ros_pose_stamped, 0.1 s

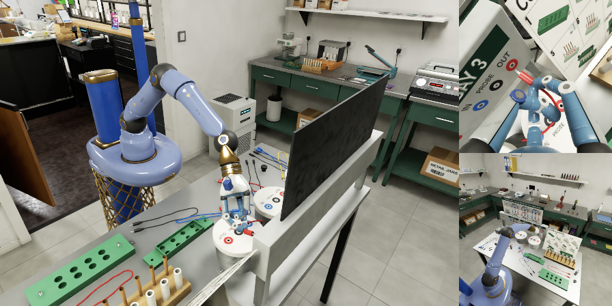R 756 -109 210, 60 -38 -70, -79 -18 -58, 12, tips 0 28 100, 7 0 142, -7 0 142. Base. Camera 1102 -564 794, -57 64 -51, 75 67 2
pose: {position: {x: 0.7558, y: -0.1086, z: 0.2097}, orientation: {x: -0.669, y: 0.635, z: -0.380, w: 0.076}}
gripper: {position: 0.0120}
thumb: {thumb_x: 0.0000, thumb_y: 0.0279, thumb_z: 0.0997}
index: {index_x: 0.0067, index_y: -0.0005, index_z: 0.1417}
middle: {middle_x: -0.0074, middle_y: 0.0000, middle_z: 0.1416}
base: {forward: 0.0000, left: 0.0000, turn_left: 0.000}

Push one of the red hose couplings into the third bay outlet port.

pose: {position: {x: 0.7572, y: -0.1087, z: 0.2097}, orientation: {x: -0.670, y: 0.637, z: -0.374, w: 0.069}}
gripper: {position: 0.0137}
thumb: {thumb_x: 0.0000, thumb_y: 0.0275, thumb_z: 0.1005}
index: {index_x: -0.0088, index_y: -0.0014, index_z: 0.1322}
middle: {middle_x: 0.0077, middle_y: -0.0022, middle_z: 0.1325}
